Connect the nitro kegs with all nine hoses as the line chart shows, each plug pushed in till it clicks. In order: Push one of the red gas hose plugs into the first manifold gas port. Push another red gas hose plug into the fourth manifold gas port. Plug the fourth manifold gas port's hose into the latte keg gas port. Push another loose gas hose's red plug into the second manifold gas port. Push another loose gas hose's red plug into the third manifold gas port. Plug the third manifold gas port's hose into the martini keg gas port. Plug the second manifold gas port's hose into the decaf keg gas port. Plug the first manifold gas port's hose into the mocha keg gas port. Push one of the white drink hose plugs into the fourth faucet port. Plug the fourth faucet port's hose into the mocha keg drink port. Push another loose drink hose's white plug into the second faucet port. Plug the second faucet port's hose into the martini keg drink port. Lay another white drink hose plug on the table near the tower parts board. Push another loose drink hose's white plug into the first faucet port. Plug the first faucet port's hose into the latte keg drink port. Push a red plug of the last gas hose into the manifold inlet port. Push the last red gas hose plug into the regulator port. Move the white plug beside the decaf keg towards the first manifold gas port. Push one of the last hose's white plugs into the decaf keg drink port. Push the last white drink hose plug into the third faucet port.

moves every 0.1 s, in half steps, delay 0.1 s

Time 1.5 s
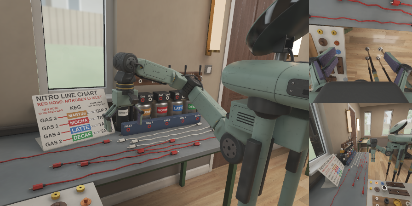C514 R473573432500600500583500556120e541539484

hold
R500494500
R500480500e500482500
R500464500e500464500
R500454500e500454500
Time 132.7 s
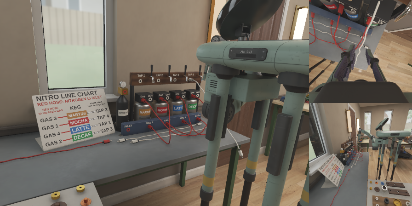C514 R590542592486598516560495580029e643529520

R511516474504460505500e525526477
R507512482502472503500e517518485
R504508489501482502500e511506484
hold
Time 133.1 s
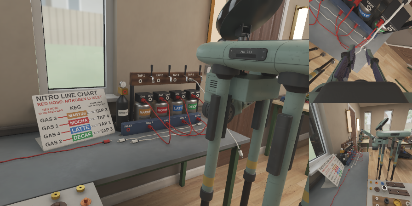C514 R593545587478596515532493595029e649534513

R502500499
hold
hold
B497500500
B491500500
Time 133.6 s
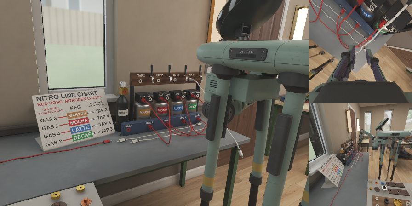C514 R593546586478597514530493595029e649533513

R500498497501500502500 B481499500
R500498497 B470498500
B461497500
B453496500
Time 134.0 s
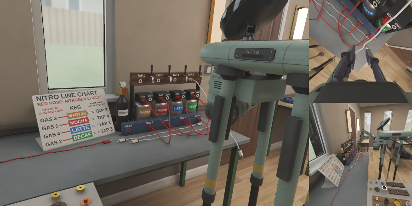C514 R597546580477596514530493595029e654534507

B445496500
B440496500
B436496500
B433495500
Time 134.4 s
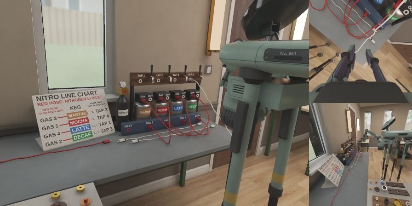C514 R610546561477596514530493595029e666534488

B432495499
B432495499
B434495500
B438495500
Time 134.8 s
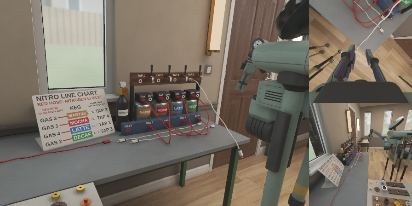C514 R629545534477596515531493595029e687534458

B442496500
B449497500
B458497500
B466497500
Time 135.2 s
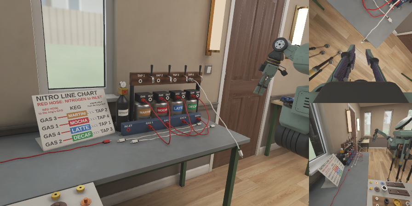C514 R641545515477596515531493595029e698534442

B474498500
B485499500
hold
hold
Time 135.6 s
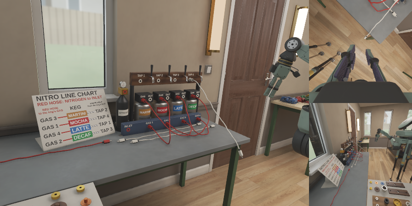C514 R648545506477596515531493595029e705534433

hold
hold
hold
hold
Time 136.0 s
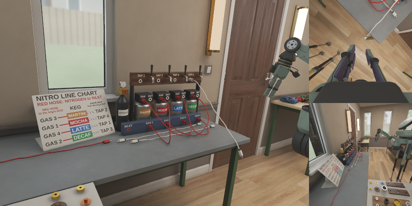C514 R648546506477596514531493595029e704534433

R500502500500498500500
R500508500500490497500
R500518500501478494500e499494498
R500536503502460489500e499492496
R501550502505444484500e500510507
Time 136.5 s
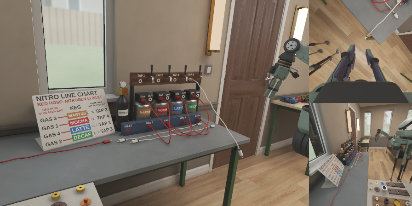C514 R648548506479597512519492598029e704533433

R500556503507436482500e502514506
R501556504510436483500e503506498
R502556503511436484500e507520500
R501558504512436486500e511538504
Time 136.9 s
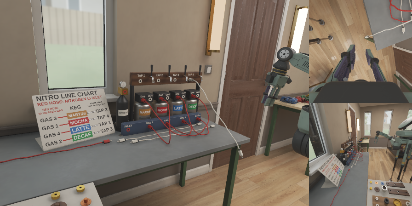C514 R648559507485598510477487597029e705535434

R499562506515434487500e512546503
R499562506517434485500e511546502
R499564506517436483500e514546495
R499566506517438483500e514548492
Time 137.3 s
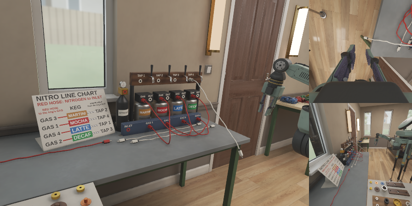C514 R648572508490599514434483573029e707544434

R499568508520438483500e517550485
R499568508523440483500e516550481
R499570508526442481500e517554475
R497572510529442481500e518556467
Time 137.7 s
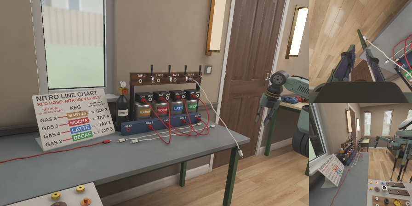C514 R648587510494597525407486533029e710555431

R497574510531442485500
R497578510533444488500
R494586512540444493500
R490590513545446497500e509608408
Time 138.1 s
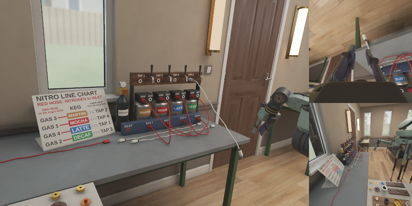C514 R647603512491589544401496488029e714569422

R488590514547456503500
R486584515542468506500
R482572523532478506500e489556451
R481566529522486506500e498510487
